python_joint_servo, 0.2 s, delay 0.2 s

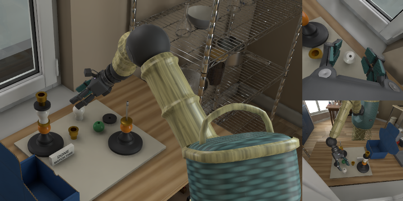R joints 129 18 -33 84 84 -48 65, 870 -622 120, 66 25 -71, 35 -94 0, 67. Torso joints 506. Camera -18 499 1191, 37 -71 -60, -86 -50 7
arm.servo_j([2.245, 0.321, -0.579, 1.465, 1.466, -0.843, 1.130])
arm.gripper.move(0.067)
torso.move(0.506)

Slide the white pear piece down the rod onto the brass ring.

arm.servo_j([2.227, 0.326, -0.571, 1.457, 1.481, -0.838, 1.118])
